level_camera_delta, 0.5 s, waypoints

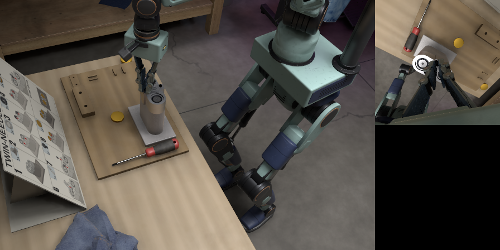R -35 861 845, 1 100 0, -94 1 35, 8. Camera 1851, 7 77 64, 100 -9 0

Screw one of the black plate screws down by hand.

R500500500500501500507
